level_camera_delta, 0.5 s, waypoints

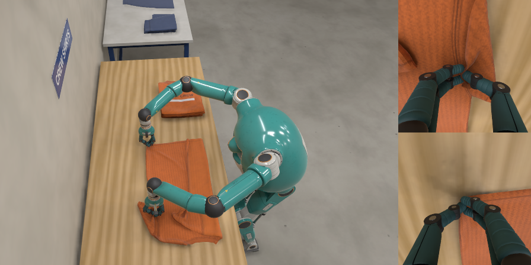R -257 1541 1393, 0 100 2, 99 0 15, 0, tips 0 -5 145, 12 1 147, -12 4 145. L -182 1552 933, -8 100 -2, -98 -8 -16, 0, tips 0 5 139, 12 -8 143, -12 -8 143. Base. Camera 2375, 2 72 70, 100 -3 0

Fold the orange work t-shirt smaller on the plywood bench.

Rt500528482i500477486m500480489 L505501501500500500500t500484493i500515494m500516493 B500500500
